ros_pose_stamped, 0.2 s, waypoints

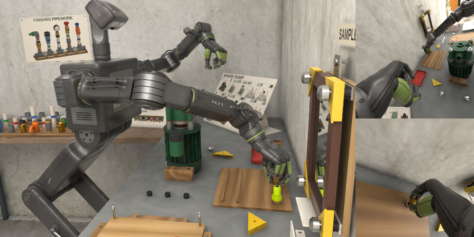R 666 -108 51, 0 0 -100, 98 -21 0, 9, tips 16 34 124, 25 58 125, 6 59 125, -10 41 57, -21 41 52. L 371 297 337, 0 -26 -97, -82 55 -15, 8, tips 18 -30 106, 18 -64 108, 6 -44 74, -10 -40 66, -22 -39 60. Base. Camera 724 -1034 487, -36 90 -25, 93 36 -5
right_pose: {position: {x: 0.6657, y: -0.1081, z: 0.0507}, orientation: {x: -0.778, y: -0.629, z: 0.000, w: 0.000}}
right_gripper: {position: 0.0093}
right_thumb: {thumb_x: 0.0155, thumb_y: 0.0341, thumb_z: 0.1240}
right_index: {index_x: 0.0246, index_y: 0.0580, index_z: 0.1249}
right_middle: {middle_x: 0.0057, middle_y: 0.0587, middle_z: 0.1250}
right_ring: {ring_x: -0.0096, ring_y: 0.0410, ring_z: 0.0573}
right_little: {little_x: -0.0214, little_y: 0.0410, little_z: 0.0518}
left_pose: {position: {x: 0.3713, y: 0.2969, z: 0.3375}, orientation: {x: 0.458, y: -0.880, z: 0.115, w: 0.059}}
left_gripper: {position: 0.0085}
left_thumb: {thumb_x: 0.0177, thumb_y: -0.0303, thumb_z: 0.1063}
left_index: {index_x: 0.0179, index_y: -0.0639, index_z: 0.1079}
left_middle: {middle_x: 0.0060, middle_y: -0.0436, middle_z: 0.0740}
left_ring: {ring_x: -0.0097, ring_y: -0.0401, ring_z: 0.0661}
left_little: {little_x: -0.0215, little_y: -0.0395, little_z: 0.0600}
base: {forward: 0.0000, left: 0.0000, turn_left: 0.000}

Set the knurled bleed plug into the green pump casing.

right_pose: {position: {x: 0.6361, y: -0.0986, z: 0.1139}, orientation: {x: -0.779, y: -0.627, z: 0.000, w: 0.001}}
right_gripper: {position: 0.0000}
right_thumb: {thumb_x: 0.0181, thumb_y: 0.0584, thumb_z: 0.1142}
right_index: {index_x: 0.0218, index_y: 0.0470, index_z: 0.1208}
right_middle: {middle_x: 0.0053, middle_y: 0.0473, middle_z: 0.1197}
right_ring: {ring_x: -0.0101, ring_y: 0.0433, ring_z: 0.0557}
right_little: {little_x: -0.0212, little_y: 0.0413, little_z: 0.0515}
left_pose: {position: {x: 0.3716, y: 0.2968, z: 0.3374}, orientation: {x: 0.458, y: -0.880, z: 0.115, w: 0.059}}
left_gripper: {position: 0.0087}
left_thumb: {thumb_x: 0.0177, thumb_y: -0.0303, thumb_z: 0.1066}
left_index: {index_x: 0.0179, index_y: -0.0637, index_z: 0.1078}
left_middle: {middle_x: 0.0059, middle_y: -0.0437, middle_z: 0.0735}
left_ring: {ring_x: -0.0098, ring_y: -0.0402, ring_z: 0.0658}
left_little: {little_x: -0.0213, little_y: -0.0394, little_z: 0.0595}
base: {forward: -0.0001, left: 0.0003, turn_left: 0.000}
